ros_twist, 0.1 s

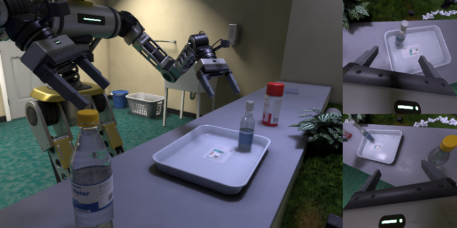R 491 -301 220, 55 44 -71, 51 -85 -13, 110. L 581 146 169, 65 -24 -73, -34 -94 0, 110. Camera 890 -602 321, -54 79 -28, 82 58 3

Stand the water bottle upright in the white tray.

right_twist: {linear: {x: 0.043, y: -0.195, z: -0.043}, angular: {x: -0.14, y: -0.19, z: -0.65}}
right_gripper: {position: 0.110}
left_twist: {linear: {x: -0.006, y: 0.006, z: 0.005}, angular: {x: 0.00, y: 0.00, z: 0.00}}
left_gripper: {position: 0.110}
